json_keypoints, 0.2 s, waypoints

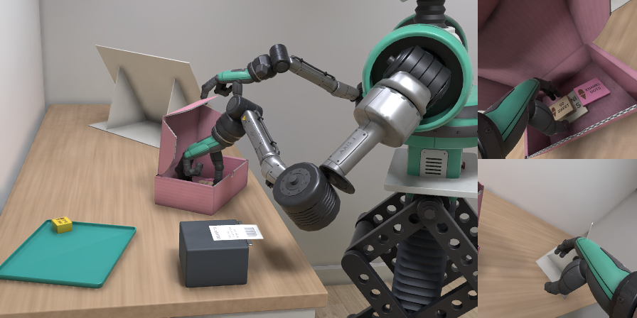R 566 -190 1012, 33 2 -94, 94 8 34, 66, tips 15 6 125, 24 87 126, 6 87 125, -10 40 66, -21 39 60. L 485 116 898, -1 2 -100, -100 4 1, 53, tips 15 -13 124, 24 -81 125, 6 -81 125, -10 -41 64, -22 -40 58. Base. Camera -6 1339 1403, 30 -90 -31, -94 -33 5
{"right": {"points": [525.8, -192.6, 1125.4, 525.8, -193.4, 998.0, 606.3, -186.7, 1026.8], "thumb": [15.1, 6.2, 124.9], "index": [23.6, 86.7, 125.6], "middle": [5.9, 87.2, 125.4], "ring": [-10.3, 39.8, 66.1], "little": [-21.4, 38.6, 59.6]}, "left": {"points": [486.5, 114.4, 1018.2, 448.8, 117.7, 898.6, 521.8, 114.9, 897.8], "thumb": [15.3, -12.7, 124.3], "index": [23.8, -80.5, 125.3], "middle": [6.1, -81.0, 124.9], "ring": [-9.8, -41.3, 64.1], "little": [-21.6, -39.7, 58.0]}, "base": [0.0, 0.0, 0.000]}

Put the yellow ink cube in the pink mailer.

{"right": {"points": [525.8, -192.8, 1125.3, 525.9, -193.6, 998.0, 606.1, -186.9, 1026.6], "thumb": [15.2, 6.3, 124.9], "index": [23.6, 85.8, 124.8], "ring": [-10.4, 39.7, 66.1], "little": [-21.0, 39.1, 59.1]}, "left": {"points": [487.8, 114.7, 1054.3, 450.0, 118.0, 934.7, 523.2, 115.2, 934.0], "thumb": [15.4, -12.1, 124.3], "index": [23.7, -80.3, 125.3], "middle": [6.1, -81.1, 124.8], "ring": [-9.8, -41.2, 64.3], "little": [-21.4, -39.8, 58.2]}, "base": [0.1, 0.1, 0.000]}
